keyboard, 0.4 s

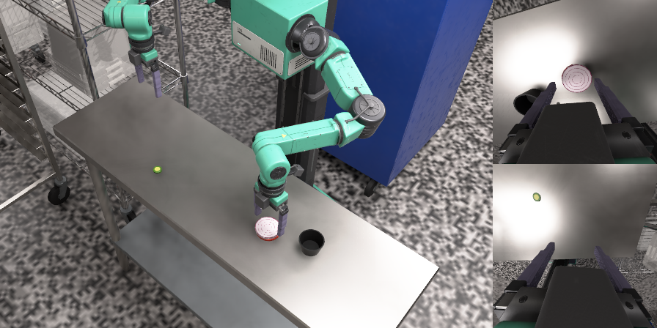R -279 974 1196, 0 100 0, -66 0 75, 80. L 70 1114 807, 0 100 0, -66 0 75, 77. Camera 1164, 1 74 67, 100 -1 0

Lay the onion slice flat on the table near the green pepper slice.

L> a1 w2
